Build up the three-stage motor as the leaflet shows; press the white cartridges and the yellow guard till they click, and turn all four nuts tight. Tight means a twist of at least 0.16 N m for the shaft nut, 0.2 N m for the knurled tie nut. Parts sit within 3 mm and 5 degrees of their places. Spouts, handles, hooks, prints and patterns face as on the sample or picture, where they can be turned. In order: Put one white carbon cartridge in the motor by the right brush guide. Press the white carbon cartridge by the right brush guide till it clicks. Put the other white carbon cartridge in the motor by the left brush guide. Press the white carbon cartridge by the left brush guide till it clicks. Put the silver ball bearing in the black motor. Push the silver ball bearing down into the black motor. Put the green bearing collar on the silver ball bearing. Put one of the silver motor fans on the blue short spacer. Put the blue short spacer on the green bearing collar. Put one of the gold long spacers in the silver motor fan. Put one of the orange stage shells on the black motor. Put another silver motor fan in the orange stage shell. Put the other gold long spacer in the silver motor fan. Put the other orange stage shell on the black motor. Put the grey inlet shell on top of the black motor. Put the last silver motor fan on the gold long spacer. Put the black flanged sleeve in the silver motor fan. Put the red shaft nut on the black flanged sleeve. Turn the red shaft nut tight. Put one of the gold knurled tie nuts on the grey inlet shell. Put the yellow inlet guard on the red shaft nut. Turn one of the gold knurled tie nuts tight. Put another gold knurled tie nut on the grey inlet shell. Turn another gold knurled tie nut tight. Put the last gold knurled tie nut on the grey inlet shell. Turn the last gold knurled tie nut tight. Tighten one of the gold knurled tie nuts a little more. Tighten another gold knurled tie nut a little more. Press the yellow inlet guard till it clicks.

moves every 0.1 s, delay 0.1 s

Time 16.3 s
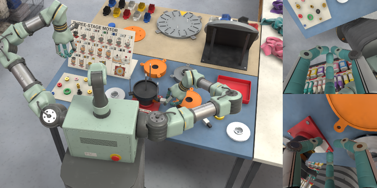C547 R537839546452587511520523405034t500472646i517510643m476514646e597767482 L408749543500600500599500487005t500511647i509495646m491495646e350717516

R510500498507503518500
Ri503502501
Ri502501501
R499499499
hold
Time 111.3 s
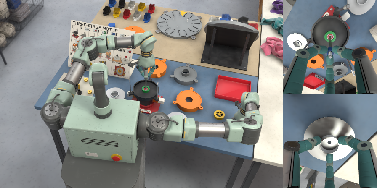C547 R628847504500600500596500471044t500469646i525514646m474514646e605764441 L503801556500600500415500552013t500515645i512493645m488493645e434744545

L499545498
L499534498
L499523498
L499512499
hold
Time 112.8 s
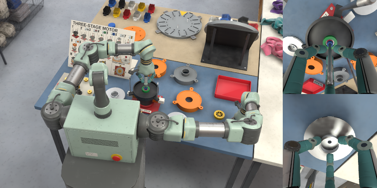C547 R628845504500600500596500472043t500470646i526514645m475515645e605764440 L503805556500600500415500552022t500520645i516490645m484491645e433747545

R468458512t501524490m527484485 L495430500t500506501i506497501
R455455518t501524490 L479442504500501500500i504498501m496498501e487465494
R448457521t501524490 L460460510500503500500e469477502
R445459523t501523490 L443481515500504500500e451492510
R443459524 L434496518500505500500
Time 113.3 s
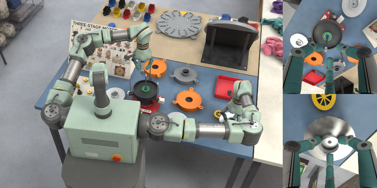C547 R614831509500600500596500472043t500470646i526514645m475515645e605763439 L497785558500600500415500553034t500525646i522487646m478487646e430734543

R443459523 L432508519500505500500
R444459522 L432516518500506500500
R444460522 L435523517500506500500
R444461522 L437529516500506500500
R444460523 L438534516500506501500
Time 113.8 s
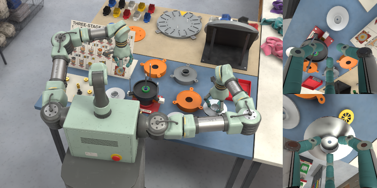C547 R591815519500600500596500472043t500470646i526514645m475515645e605758448 L470789566500600500420500560035t500526646i522487646m478487646e404736547

R444460523 L439536516500506501500
R444460523e490472544 L439536516500506500500
R444460522 L440536516500505500500
R444460522t501524490i470483482m526483485 L440537516500505500500
R443460522 L440537516500505500500
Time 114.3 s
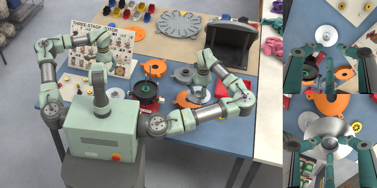C547 R569799529500600500596500472043t500470646i526514645m475515645e602748464 L446804572500600500425500566035t500526646i522487646m478487646e382745546

R443462523 L440537516500506500500
R442464524 L440536516500506500500
R439469524 L440536516500506500500
R437475525 L440536516500506500500
R436482526 L441536516500506500500
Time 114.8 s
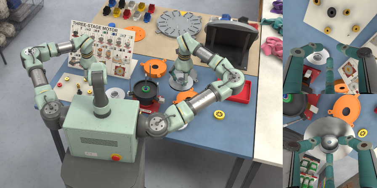C547 R543784539500600500596500472043t500470646i525514645m475514645e590735488 L419821580500600500431501573035t500526646i522487646m478487646e362755539

R435488526 L443535515500506501500
R435493527 L453529512501505501500
R434497527 L465521509501505501500
R436499526 L480511505501504500500
R439500525
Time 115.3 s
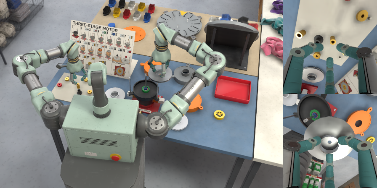C547 R519782550500600499596499472043t500470646i525514645m475514645e576731504 L402832585500600500436500577035t500526646i522487646m478487646e354761535

R453504519
R468508512
R484508505
L501498498
hold
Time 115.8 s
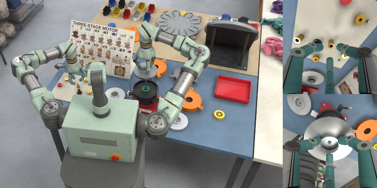C547 R503784556500600500596500472043t500470646i525514645m475514645e561732517 L400833585500600500438500578035t500526646i522487646m478487646e353761534

hold
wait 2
R501499499
R502499498 L502498498
R503499498
Rt501524490i471481482m527485486
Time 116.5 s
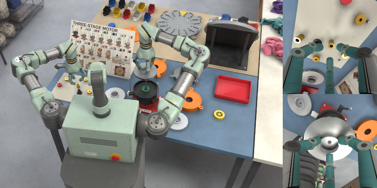C547 R503784556500600500596500472043t500470646i525514645m475514645e561732517 L401833585500600500437500578035t500526646i522487646m478487646e353761534

R502499498
hold
hold
R501503499 L501506502
R501508499 L502514504
R501511499 L502522504
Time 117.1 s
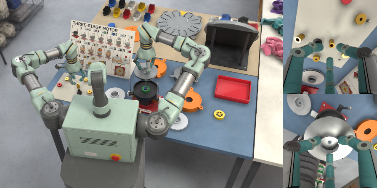C547 R503785556500600500596500472043t500470646i525514645m475514646e562733517 L401834585500600500438500578035t500526646i522487646m478487646e354762535

R501511498 L502525502
R501507498 L501522500
L500516499
L500509499
hold
